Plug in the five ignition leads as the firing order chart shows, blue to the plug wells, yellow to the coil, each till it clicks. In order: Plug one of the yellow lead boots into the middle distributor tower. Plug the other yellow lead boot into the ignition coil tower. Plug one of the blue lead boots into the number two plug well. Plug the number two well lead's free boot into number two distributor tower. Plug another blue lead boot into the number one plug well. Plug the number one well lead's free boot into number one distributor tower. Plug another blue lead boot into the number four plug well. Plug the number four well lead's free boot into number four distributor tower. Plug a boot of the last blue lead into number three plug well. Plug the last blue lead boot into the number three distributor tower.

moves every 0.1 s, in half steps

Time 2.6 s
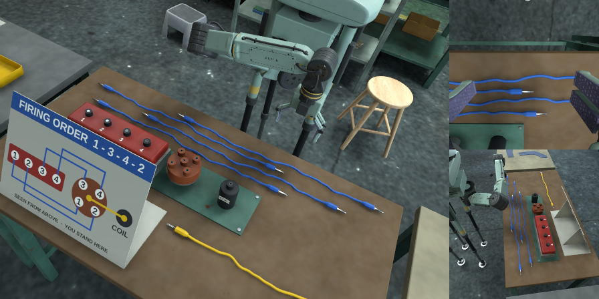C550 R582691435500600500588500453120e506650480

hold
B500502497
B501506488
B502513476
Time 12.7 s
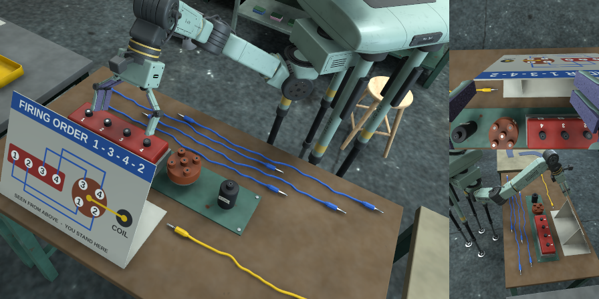C550 R464641380474584453413500549120e510642476

R497500500502502503500
R500500500
hold
R503502500500498500460
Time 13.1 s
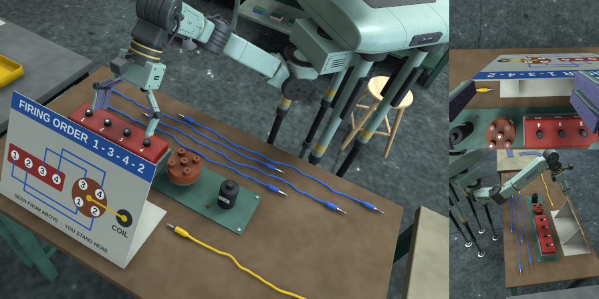C550 R463641380472584454413498550120e510642476

R516512506500488497460
R534526510503476493460
R556542517504462492460
R573556520506452491460
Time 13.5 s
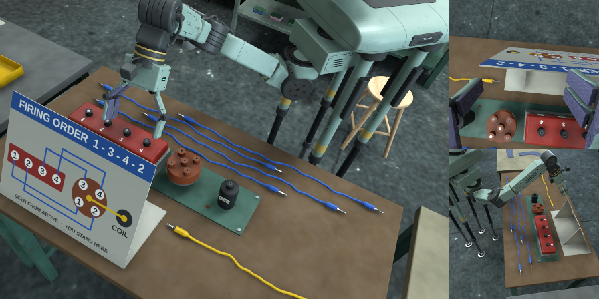C550 R470646382482586452407501535102e507646481

R576566514511450492460
R576572503517450496460
R567574484523454501460
R561578472527456508460
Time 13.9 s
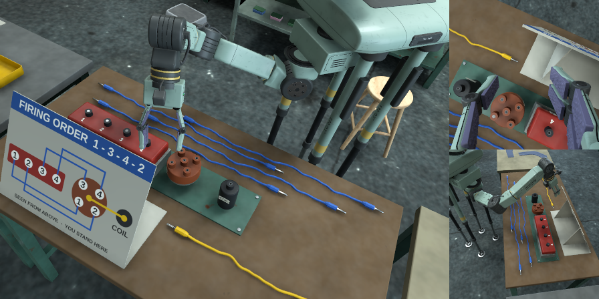C550 R485661383500591459400501502065e504654482

R557580462529456509467
R552582459526458513500
R544580459522460514500
R540580457519458516500
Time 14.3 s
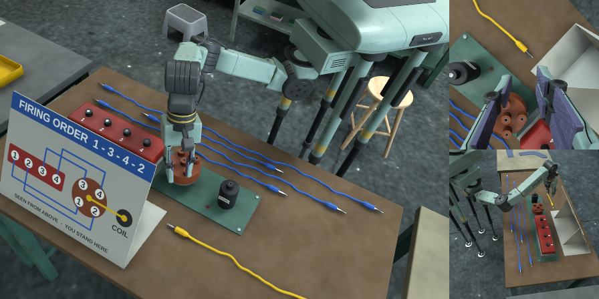C550 R495675376502597475403495475033e505657470

R535582453516456516500
R527580449516454516500
R515578445516448513500
R505570445518446512500
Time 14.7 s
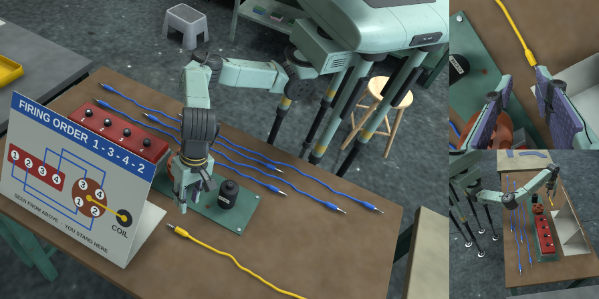C550 R502692366497599487418490444032e507662457

R496562453519446509500
R494548467519452506500
R493534483517464503500
R494524492511474502500
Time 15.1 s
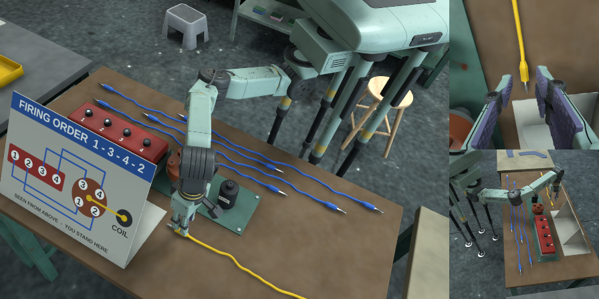C550 R501705357495600501446498416032e513665444

R496512498506486501500
hold
hold
R498518501501498502500
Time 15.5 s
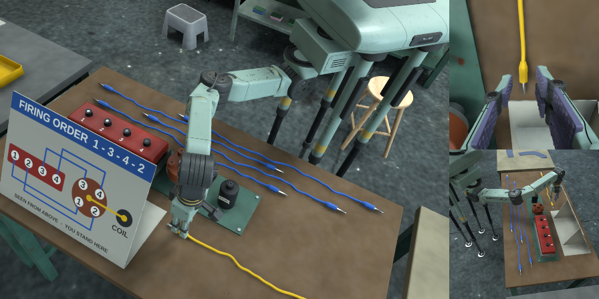C550 R501707357494600503452500413032e514666442

R498536501501496502500
R498544501
R498538501
R500534500
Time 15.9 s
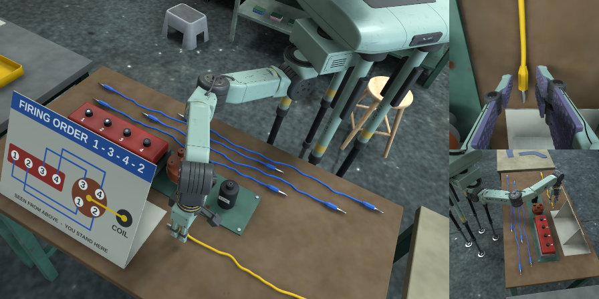C550 R500714357493600504453500412032e513669443

R500528500
R500516500
R498508501
hold
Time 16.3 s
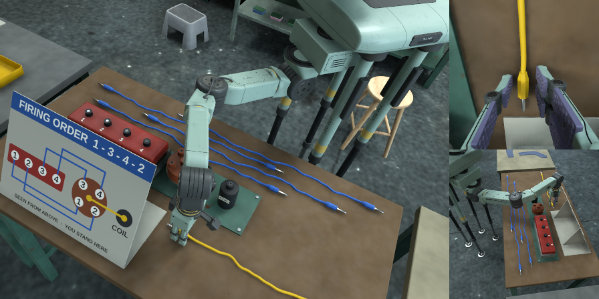C550 R500718357493600504453500412032e512671444

R500502500500500500468
hold
hold
hold
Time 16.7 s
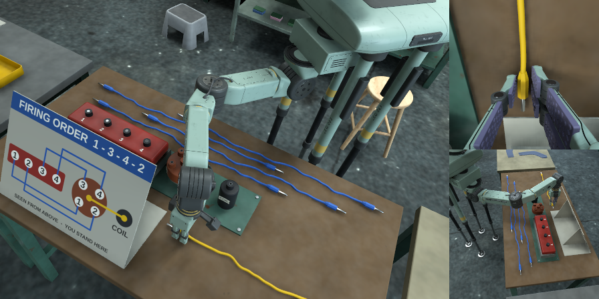C550 R500718357493600504453500412020e512671444

hold
hold
hold
hold
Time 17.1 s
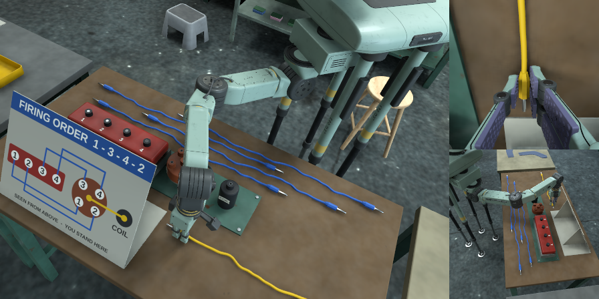C550 R500719357493600504453500412015e512671444

hold
hold
R500486500495490503500
R500470500492478506500e489494520
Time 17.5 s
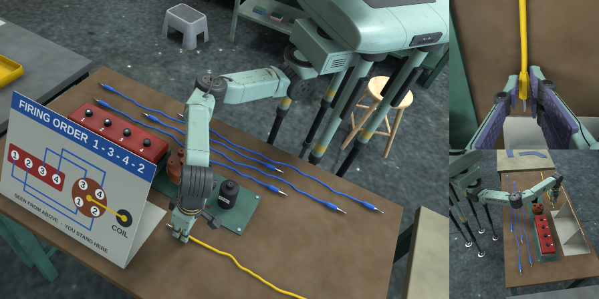C550 R500717357492600501457498410015e512671445

R500458503489466508500
R500456507486456508500
R503458518486450505500
R504456529487448502500
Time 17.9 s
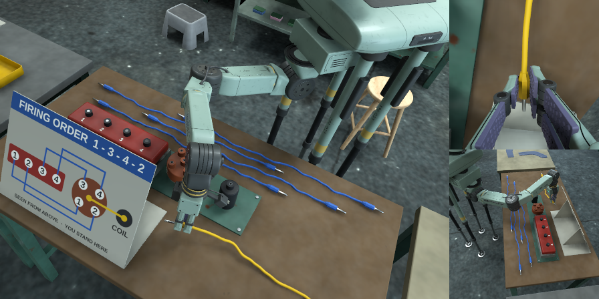C550 R500709359488599490484488402015e507668453

R508456539489448498500
R515456548490450493500
R526454560492450486500
R534450572494452477500
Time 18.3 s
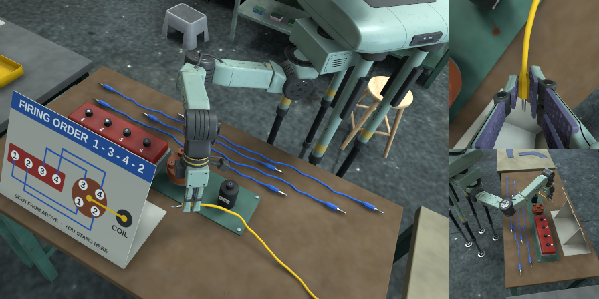C550 R504698371501598479523479405015e502668467

R545450578497460468500
R556450583499466461500e489502557
R564456580505478455500e495486555
R567462577510488449500e496492550
